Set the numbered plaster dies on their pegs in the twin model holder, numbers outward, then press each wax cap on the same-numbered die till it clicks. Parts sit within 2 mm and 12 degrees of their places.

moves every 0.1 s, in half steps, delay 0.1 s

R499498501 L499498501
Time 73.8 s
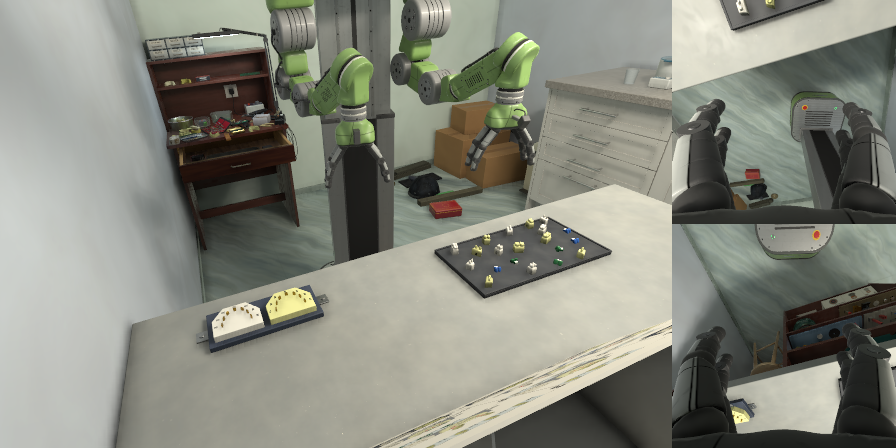C530 R506594467500600500600500508126t518426647i518574647m482574647r482426647e478557534 L600594479500600500400500492126t518574647i518426647m482426647r482574647e574558546

R499494501 L499494501
R499482501e500484500 L499482501e500484500
R499466501e500468500 L500466503e500468500
R499450504e501454499 L500448503e501456499
R499448504e501452499 L499446504e500454497
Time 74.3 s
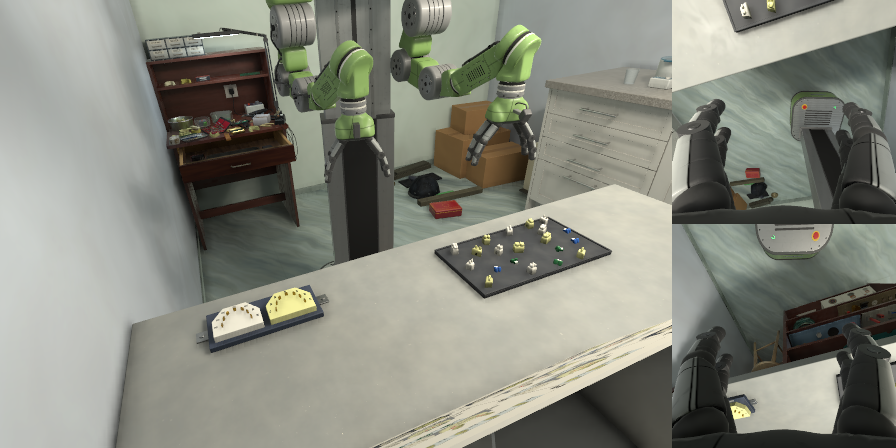C530 R506589467500600500600500508126t518426647i518574647m482574647r482426647e478554534 L600589478500600500400500492126t518574647i518426647m482426647r482574647e574555546

R499448501e501450499 L497448503e500454497
R499452501e501452499 L499454501e501454499
R499452501e500452500 L497452500e500452497
R499452501e500454500 L499450501e501452499
R499458501e500460500 L499458501e500456500
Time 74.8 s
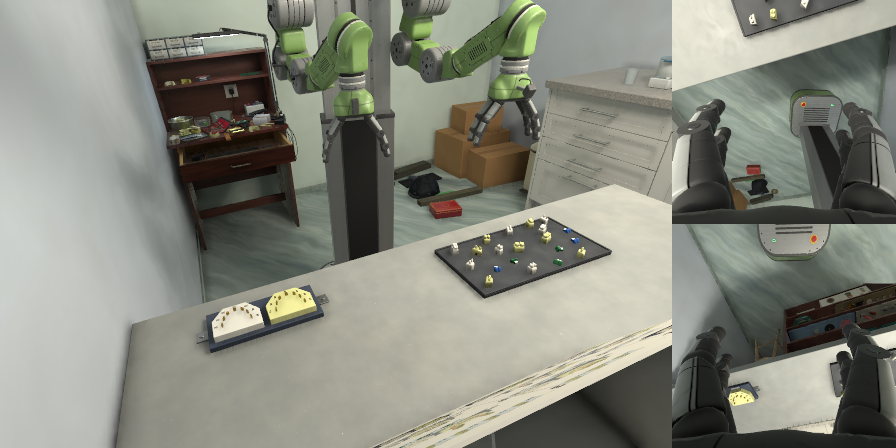C530 R506576467500600500600500508126t518426647i518574647m482574647r482426647e478541534 L600576479500600500400500492126t518574647i518426647m482426647r482574647e574542546

R500472503e500472500 L500472503e500466503
Le499484501
hold
hold
hold
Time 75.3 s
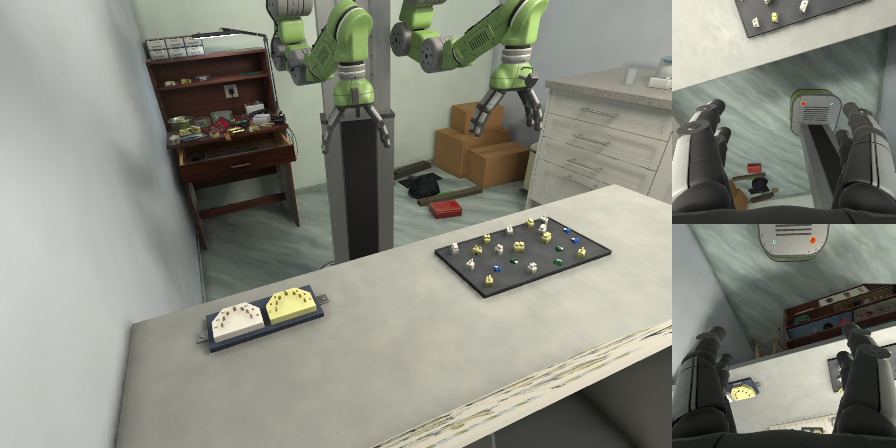C530 R507572468500600500600500508126t518426647i518574647m482574647r482426647e478535534 L600572479500600500400500492126t518574647i518426647m482426647r482574647e574535546

hold
R497498503
hold
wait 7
R502500504500498500500t500504500i500496500m500496500r500504500 L506508506500498500500
R504502504500496500500t500510500i500490500m500490500r500510500 L513518510500494500500
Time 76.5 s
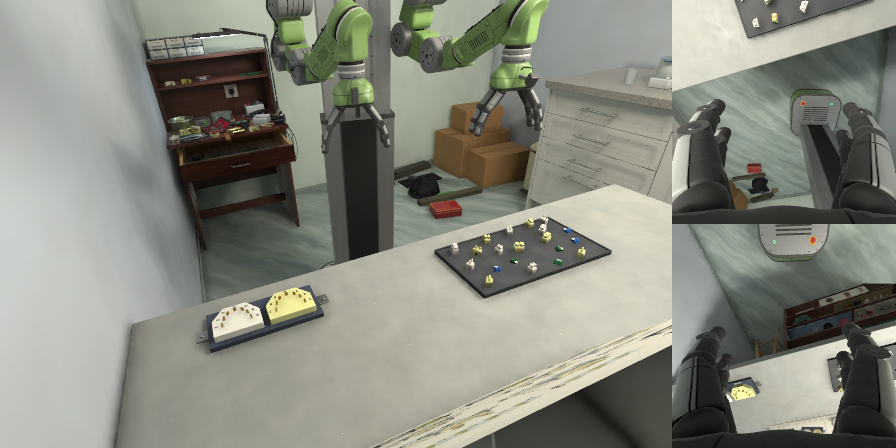C530 R506571467500600500600500508126t518426647i518574647m482574647r482426647e478535534 L600571479500600500400500492126t518574647i518426647m482426647r482574647e574535546

R504510504500492500500t500512500i500489500m500489500r500511500 L529534516500490500500
R504516504500486500500t500510500i500489500m500489500r500511500 L539550523500486500500
R503526503500480500500t500507500i500489500m500489500r500511500 L547562529500484500500
R502532504499476499500t500505500i500489500m500489500r500511500e500510500 L552566533499482499500e505538518
R500538503499472499500t500505500i500489500m500489500r500511500e497502506 L549564533499482499500e503528520
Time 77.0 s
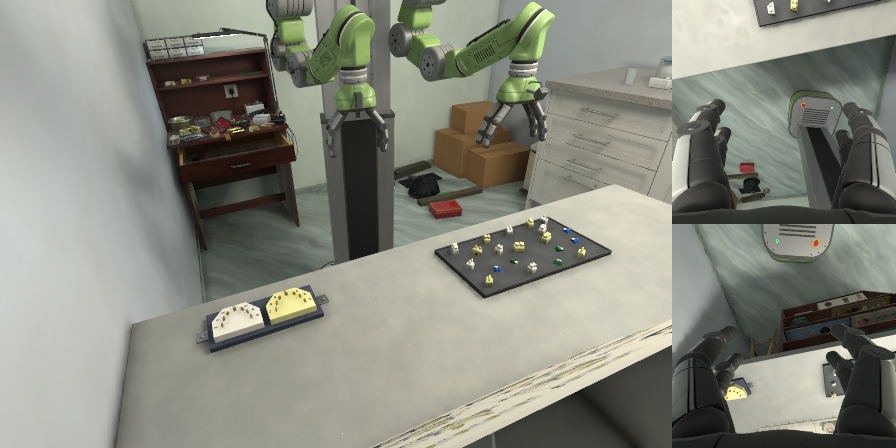C530 R508575468500600500598500517102t518440647i518559647m482559647r482441647e478537535 L608582483500600500402500483126t518574647i518426647m482426647r482574647e575543548

R500544503499468499500t500506500i500489500m500489500r500511500 L542556532499484499500
R500546503500466500500t500507500i500489500m500489500r500511500 L529540525500488497500
R499550504500466500500t500508500i500489500m500489500r500511500 L519526518500492497500
R499548501499466499500t500509500i500489500m500489500r500511500 L509512508
R499548501499466499500t500509500i500488500m500488500r500512500 L502504504500498500500
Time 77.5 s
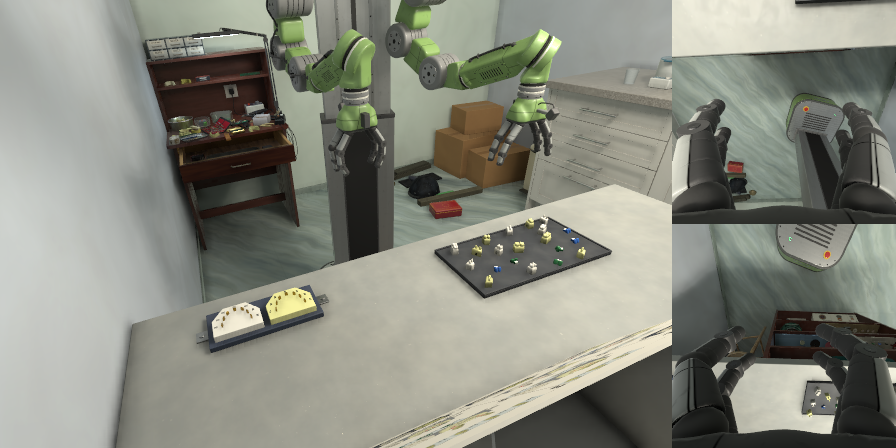C530 R508587468500600500590500544076t518450647i518542647m482542647r482458647e477540537 L618595489500600500404500471126t518574647i518426647m482426647r482574647e575549552

R499544501500468500500t500509500i500488500m500488500r500512500 L499498501
R497540503500470500500t500509500i500487500m500487500r500513500
R497534503500474500500t500512500i500487500m500487500r500513500
R497530503499478499500t500512499i500488499m500488499r500512499
R499524501497480500500t500513499i500494499m500494499r500506499
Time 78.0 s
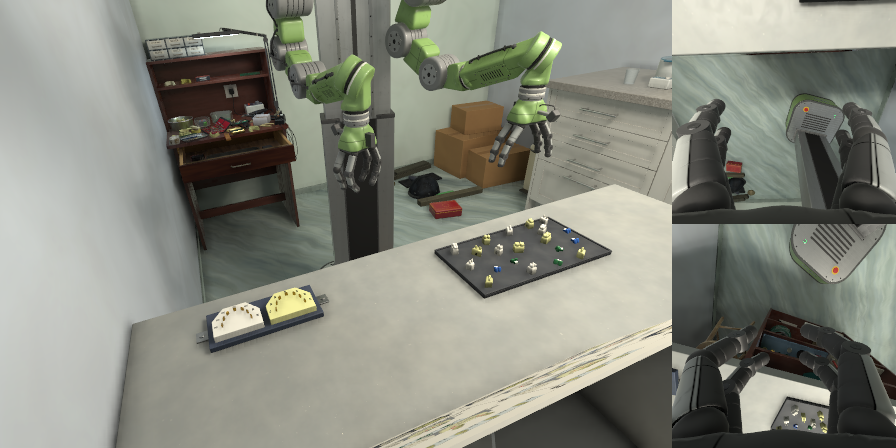C530 R508598468500600501574499567044t518465647i518525647m482525647r482475647e477545538 L618596490500600500405500470126t518574647i518426647m482426647r482574647e575549552

R499522501500484500500t500513500i500496500m500496500r500504500
R500516503500488500500t500502500i500496499m500496499r500504499
R499514501500492500500t500509497i500482494m500482494r500518494
Rt500503500i500499500m500499500r500501500e500522503
R499504501t500509498i500492497m500492497r500508497
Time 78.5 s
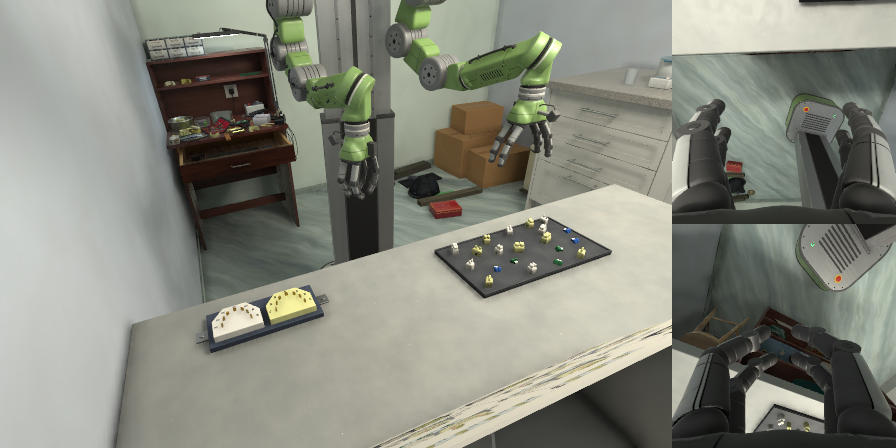C530 R508604468500600501564500577019t518479646i518514645m482514645r482486645e476547538 L618595490500600500405500470126t518574647i518426647m482426647r482574647e575549552

R499502501t500515494i500484492m500484492r500515492
R499504501t500500501i500506502m500506502r500494502
Rt500495503i500511504e500512503
hold
hold
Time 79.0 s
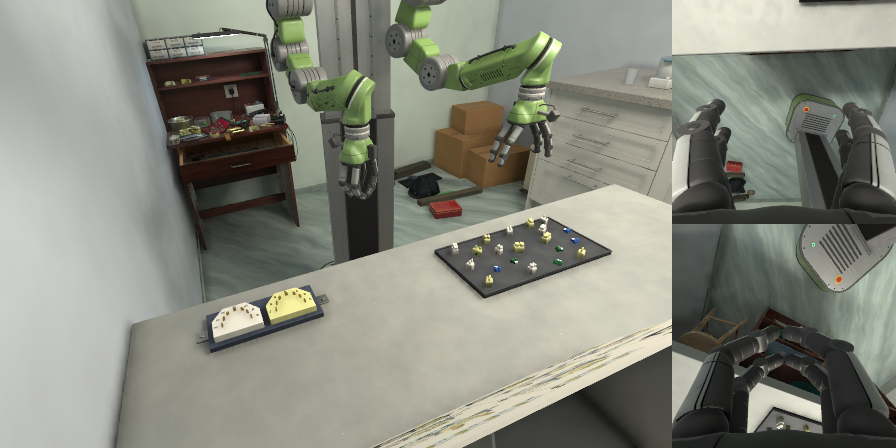C530 R508605468500600501564500577008t518486645i518510645m482511645r482488645e476549538 L618595490500600500405500470126t518574647i518426647m482426647r482574647e575549552

hold
Rr500499500
hold
R497498503 L497498503
hold
R497498503
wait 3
B502500503
B509499513
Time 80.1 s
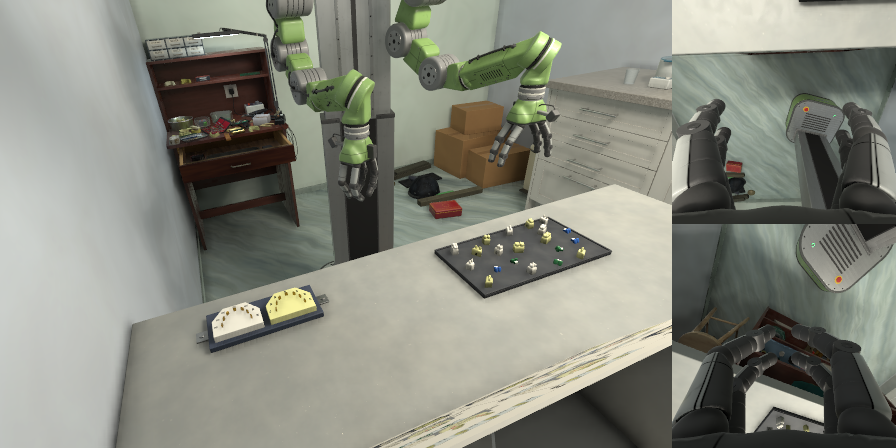C530 R508605468500600501564500577017t518483647i518517646m482516647r482483646e476549538 L618595490500600500405500470126t518574647i518426647m482426647r482574647e575549552

L499498501 B520499527
B531499542
R501504493500500500500 B540499554
B547499563
B552499570
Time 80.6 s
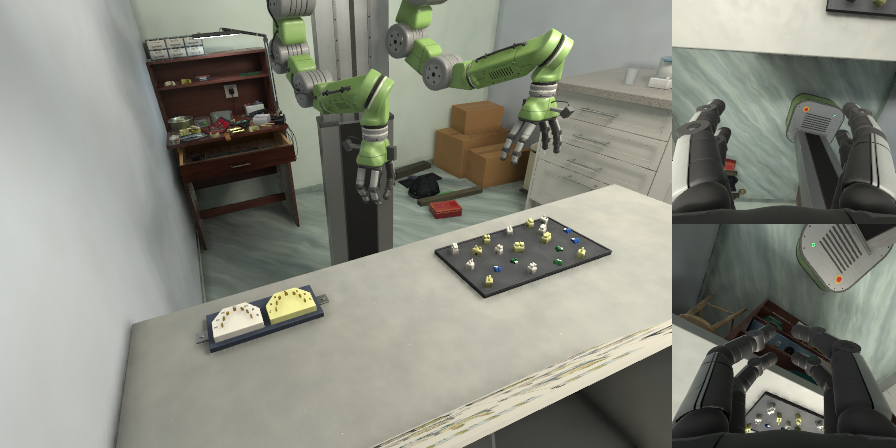C530 R521604458500600500555500584017t518483647i518517646m482516647r482483646e482549523 L628595491500600499409500459126t518574647i518426647m482426647r482574647e579549548

B555500575
B555500576
B553500573
R500496506 B550500568
B544500560
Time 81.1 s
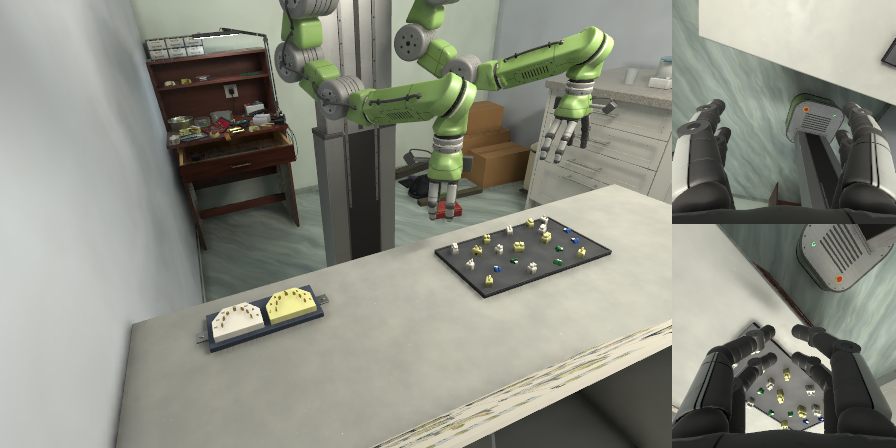C530 R557605435500600500531500595017t518483647i518517646m482516647r482483646e502549489 L652595495500600500422500437126t518574647i518426647m482426647r482574647e589549538

B536499549
B526499537
B516499522
hold
hold
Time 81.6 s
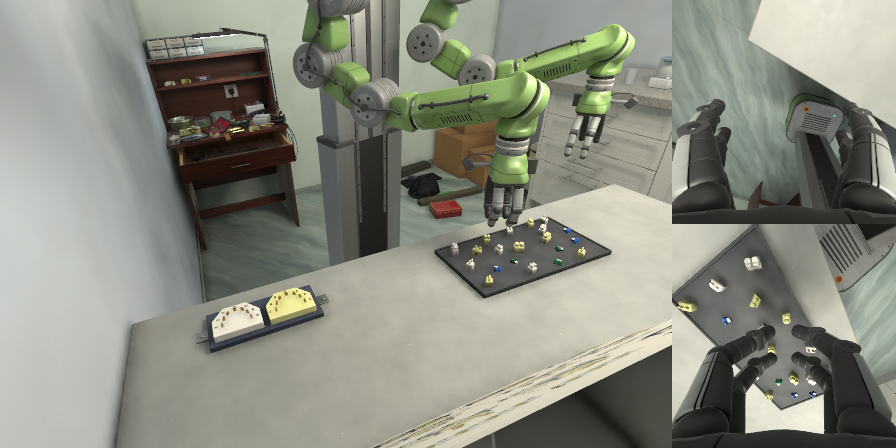C530 R583605426500600500516500599017t518483647i518517646m482516647r482483646e519549471 L666596501500600500434500425126t518574647i518426647m482426647r482574647e597549534

hold
hold
hold
hold
hold
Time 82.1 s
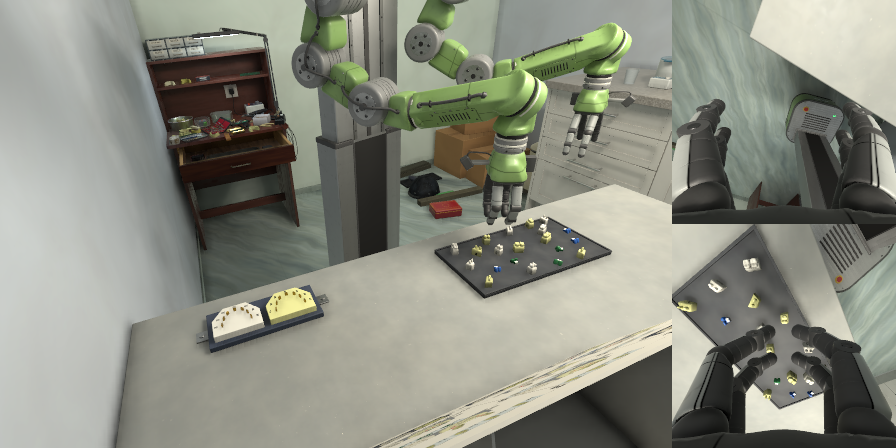C530 R582605427500600500516500599017t518483647i518517646m482516647r482483646e519549471 L665595502500600500434500425126t518574647i518426647m482426647r482574647e597549534

hold
hold
hold
hold
hold
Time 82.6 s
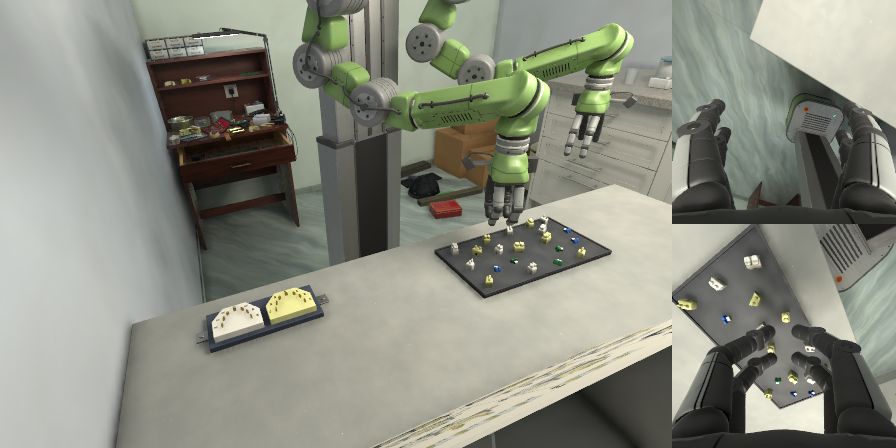C530 R582605427500600500516500599017t518483647i518517646m482516647r482483646e519549471 L666595502500600500434500425126t518574647i518426647m482426647r482574647e597549533

hold
hold
R497500500
R497508503
R497518506
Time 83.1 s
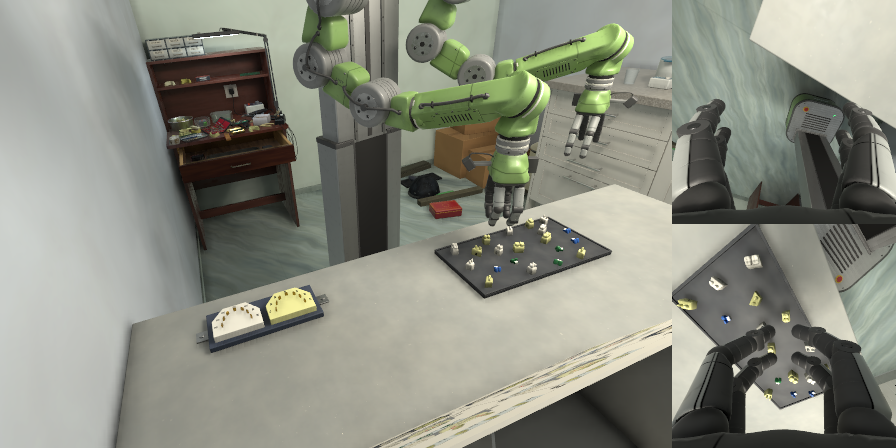C530 R582605427500600500516500599017t518483647i518517646m482516647r482483646e519549471 L666595502500600500434500425126t518574647i518426647m482426647r482574647e597549533

R497528506500498500500
R496536504
R497538503
R497536503
R499532501
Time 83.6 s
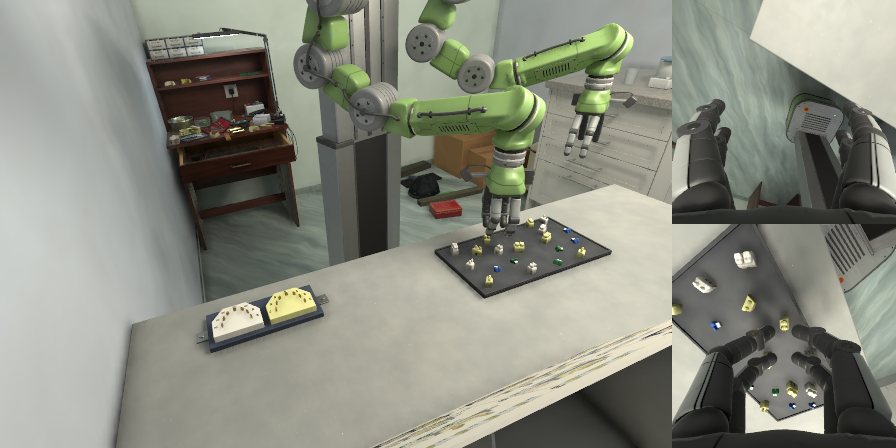C530 R582613428500600500515500599017t518483647i518517646m482516647r482483646e519552471 L666595502500600500434500425126t518574647i518426647m482426647r482574647e597549533

R499526501
R499518501
R497512500
hold
hold
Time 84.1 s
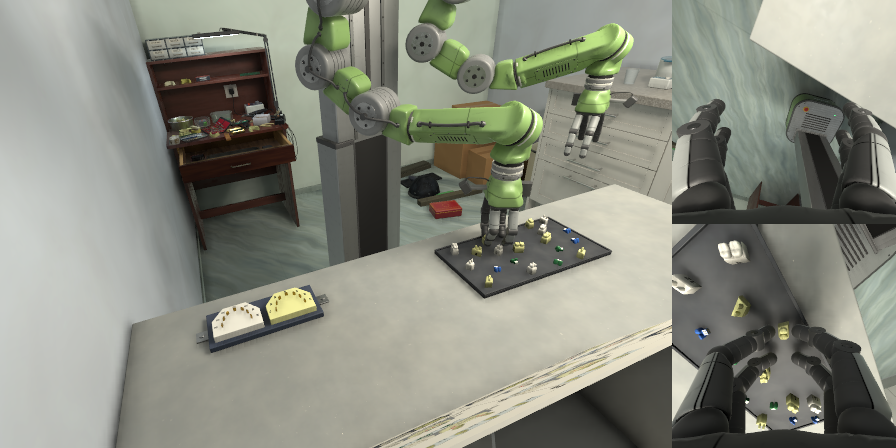C530 R582619428500600500515500599017t518483647i518517646m482516647r482483646e519555471 L666595502500600500434500425126t518574647i518426647m482426647r482574647e597549533

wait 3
Rt500506500i500495500m500495500r500505500
hold
Rt500506500m500495500r500505500
Rt500501500i500499500m500499500r500501500
Rt500505497i500493497m500494497r500506497
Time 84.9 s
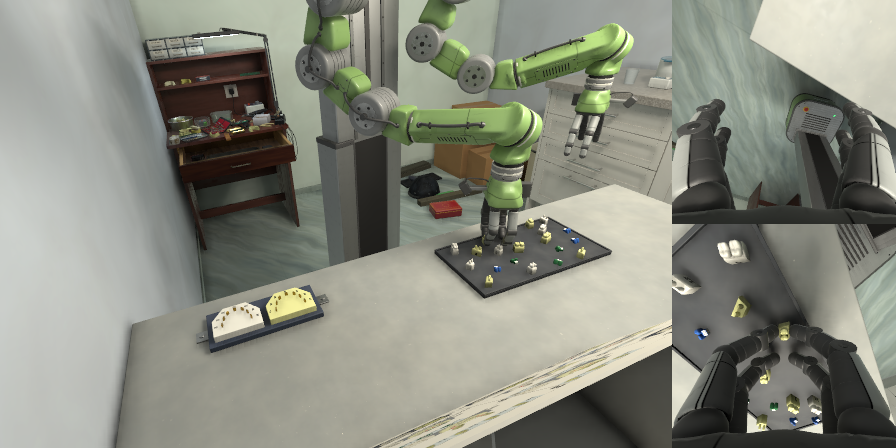C530 R582619428500600500515500599009t518488647i518514647m482512647r482488647e519555472 L666595502500600500434500425126t518574647i518426647m482426647r482574647e597549533

Rt500509496i500487494m500488495r500511495
Rt500511494i500483492m500485493r500515493
Rt500510495i500484493m500489495r500510495
Rt500511495i500484493r500510495
R497492500r500510496
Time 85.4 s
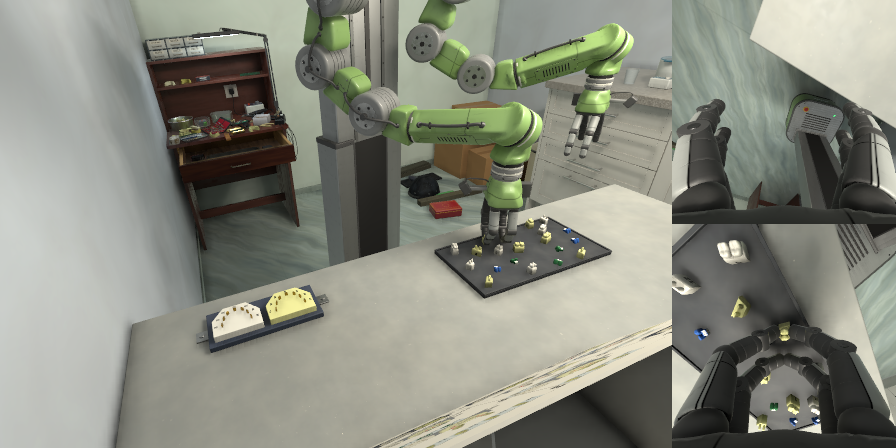C530 R582619428500600500515500599006t518490646i518512646m482505644r482494644e519555472 L666595502500600500434500425126t518574647i518426647m482426647r482574647e597549533

R497488500
R499484501
R497488503
R499492501
hold
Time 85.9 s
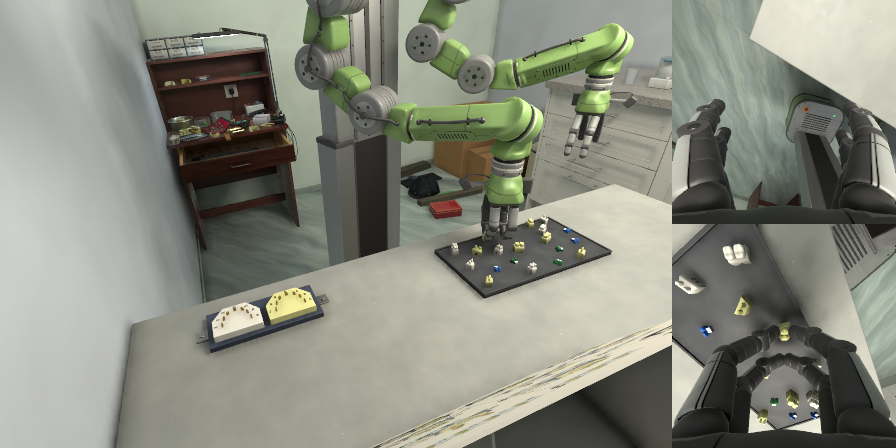C530 R582617428500600500515500599006t518490646i518512646m482506644r482494644e518554472 L666595502500600500434500425126t518574647i518426647m482426647r482574647e597549533

hold
hold
hold
Re497508500
Re497516500
R497490500e500516500 Le500498500
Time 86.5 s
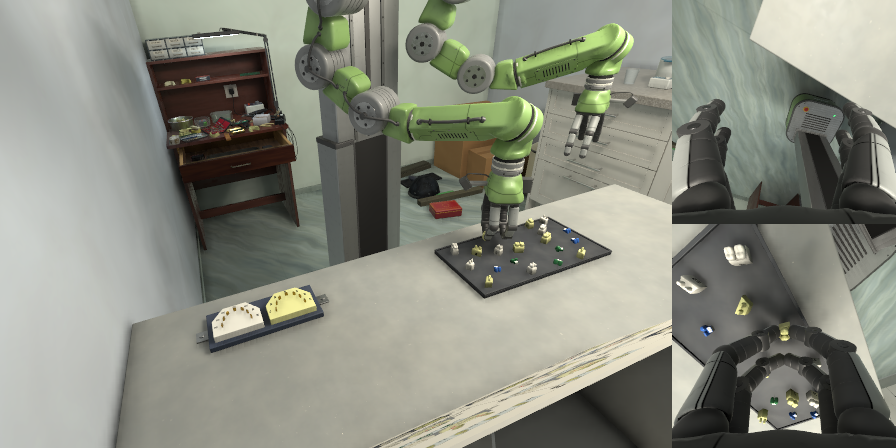C530 R582616428500600500515500599006t518490646i518512646m482506644r482494644e518554472 L666595502500600500434500425126t518574647i518426647m482426647r482574647e597549533

R497472500
R491452497500502500500
R474432492500506500500
R447430480500512500500
R414440465500518500500
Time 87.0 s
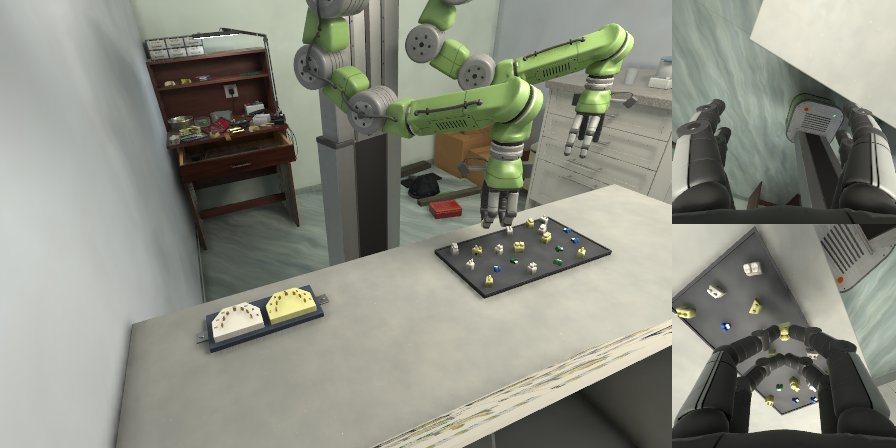C530 R579605426500600500517500598006t518490646i518512646m482506644r482494644e517554472 L666595502500600500434500425126t518574647i518426647m482426647r482574647e597548533

R389458454501522501500e456478514
R374472449501522501500 L497498500
R370482445501524501500
R369492446501524501500
R369494446500524503500
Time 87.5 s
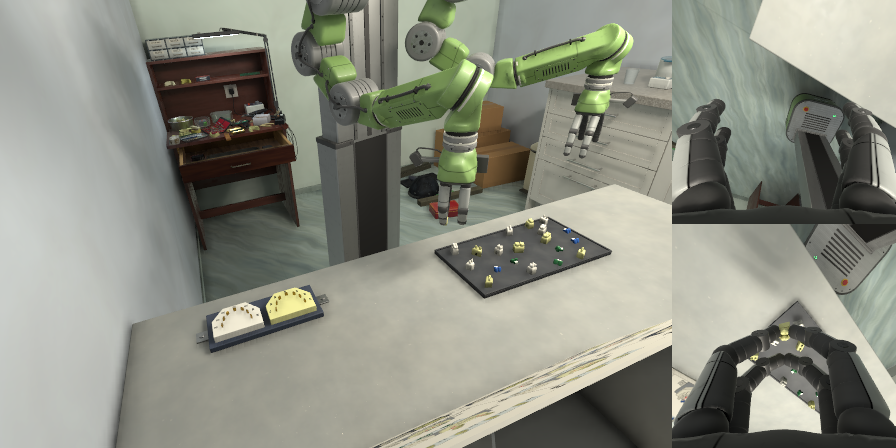C530 R550597413501600501536499593006t518490646i518512646m482506644r482494644e507549475 L666595502500600500434500425126t518574647i518426647m482426647r482574647e597548533

R369496446499522501500
R369498446499524501500
R367498445500524503500
R369500444500524503500
R370502445500522503500
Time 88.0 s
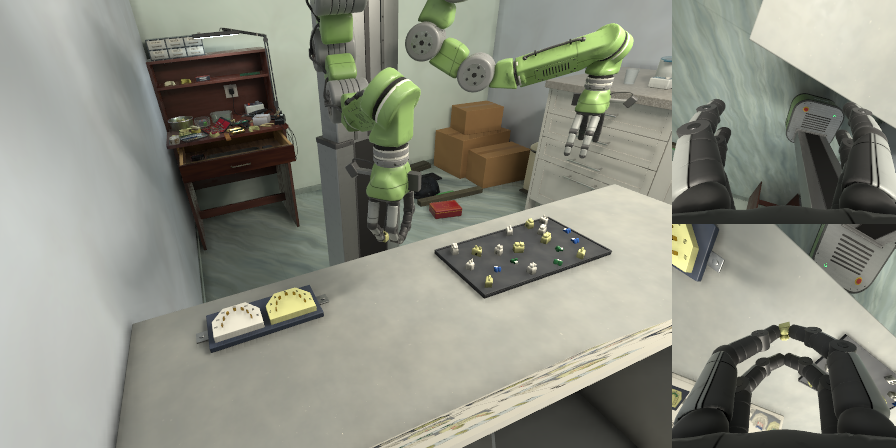C530 R517596399501600501555499584006t518490646i518512646m482506644r482494644e503548474 L666595502500600500434500425126t518574647i518426647m482426647r482574647e597548533

R369506446499522501500
R370508448499524501500
R380510452499522501500
R399514459500518503500
R423518471500512503500
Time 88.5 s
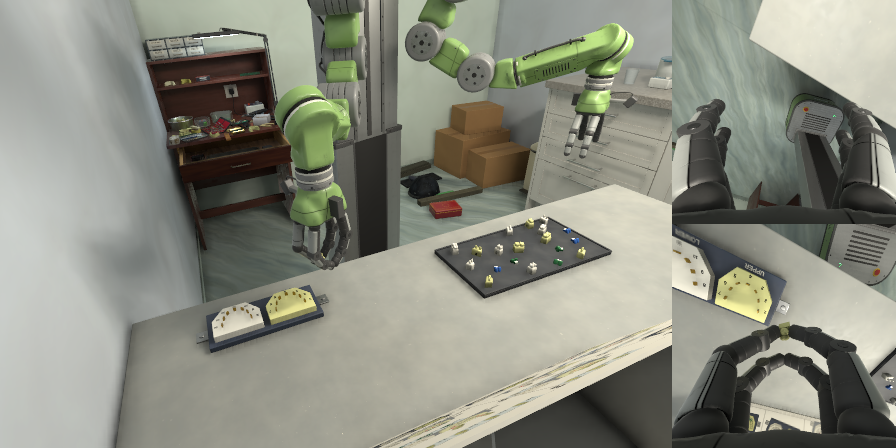C530 R486598385502600501570498571006t518490646i518512646m482506644r482494644e498547461 L666595501500600500434500425126t518574647i518426647m482426647r482574647e597548533

R453522483499508501500
R477518492
R493508499
hold
R500500503
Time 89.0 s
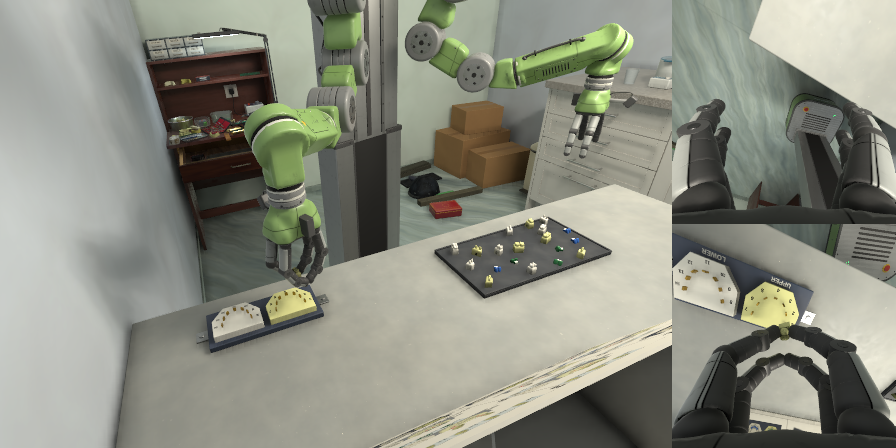C530 R477602381501600501573499568006t518490646i518512646m482506644r482494644e494548455 L665595501500600500434500425126t518574647i518426647m482426647r482574647e597548533

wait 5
R500498503
hold
R500498503
hold
hold
R500508506
R500516508
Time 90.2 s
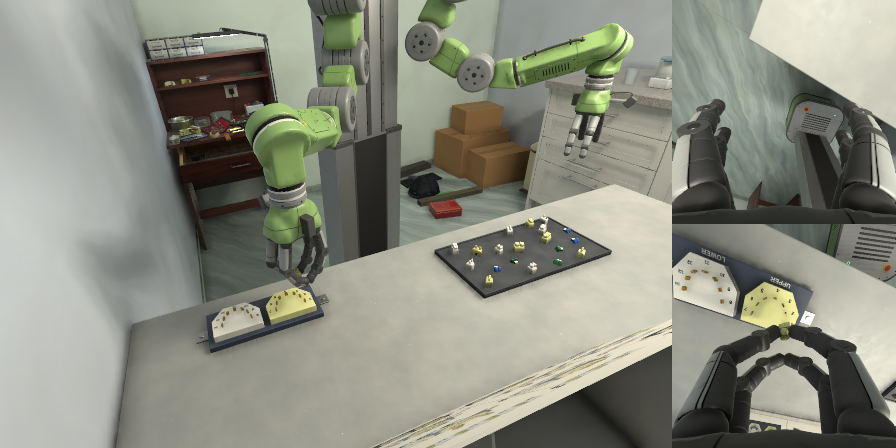C530 R477602381501600501573499568006t518490646i518512646m482506644r482494644e495548456 L666595501500600500434500425126t518574647i518426647m482426647r482574647e597548533

R499522510
R497522506
R499524504
R499522501
R500522503
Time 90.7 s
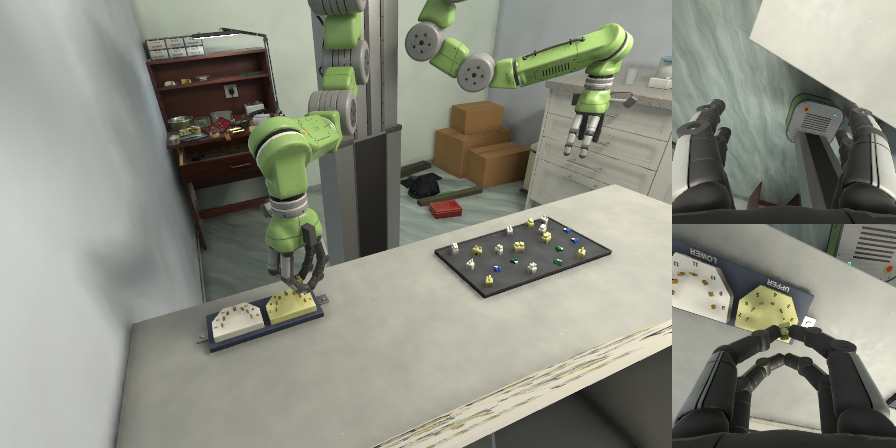C530 R477607383501600501573499568006t518490646i518512646m482506644r482494644e495551457 L666595502500600500434500425126t518574647i518426647m482426647r482574647e597548533

R499518501
R500514503
R499510501
R500508503
R500508503
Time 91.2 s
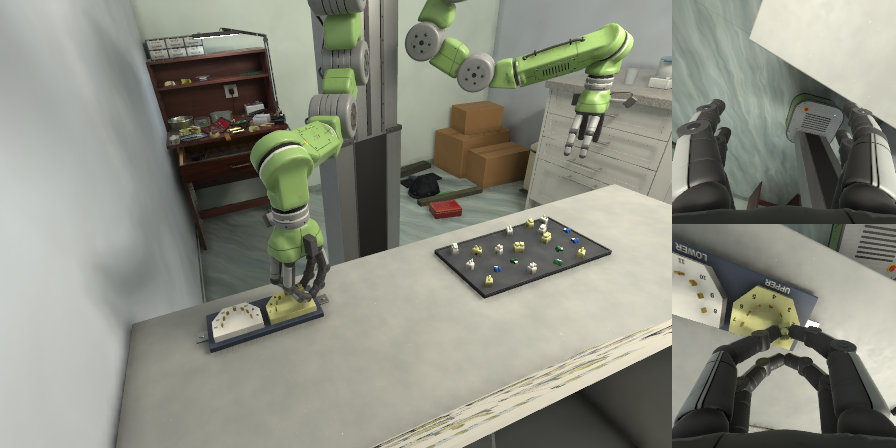C530 R477612383501600501573499568006t518490646i518512646m482506644r482494644e495552457 L666595501500600500434500425126t518574647i518426647m482426647r482574647e597548533

R499510501
R499510501
hold
hold
hold
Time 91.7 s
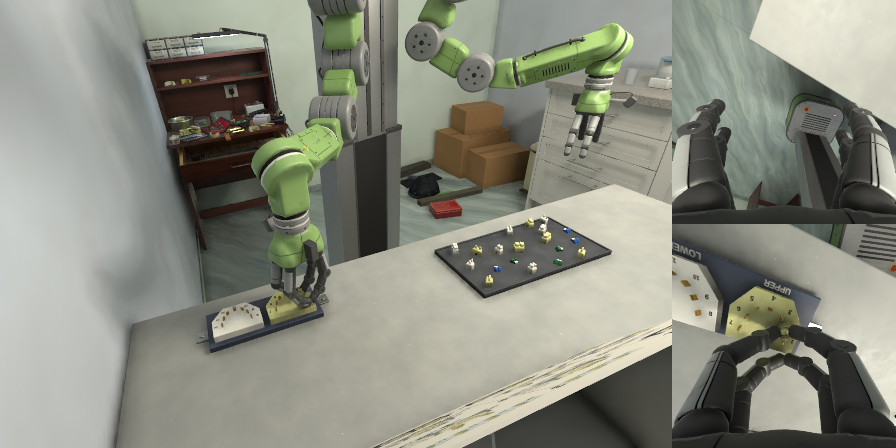C530 R477615383501600501573499568006t518490646i518512646m482506644r482494644e495553457 L666595501500600500434500425126t518574647i518426647m482426647r482574647e597548533

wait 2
Rt500505498i500491497m500495498r500505498
Rt500499500i500499500m500499500r500501500
Ri500501500m500501500r500499500
Rt500499500i500502500m500502500r500498500
Rt500499500i500502500r500498500
Rt500498500i500503500m500503500r500497500
Rt500497500
Rm500504501r500496501
Rt500498500m500505501r500495501
Rm500506501r500495501
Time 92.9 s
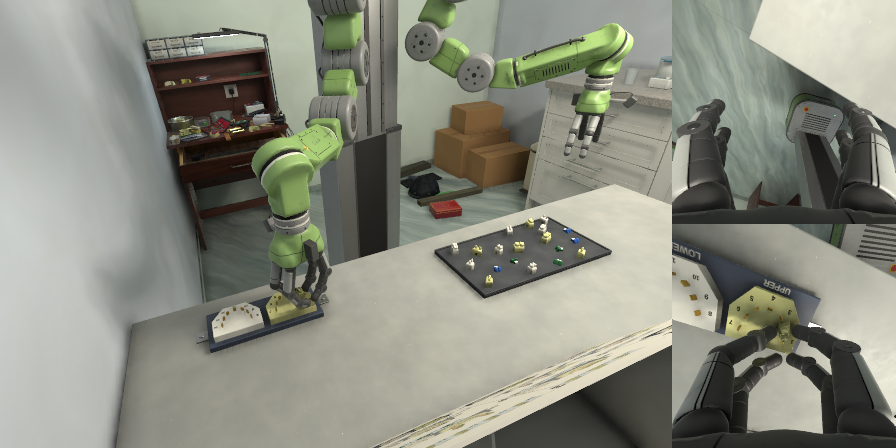C530 R477615383501600501573499568015t518485646i518516646m482510645r482490645e495553457 L666595501500600500434500425126t518574647i518426647m482426647r482574647e597548533

Rt500499500m500505501r500496501
Rm500503501r500497501
Rm500502501
hold
hold
R499484501
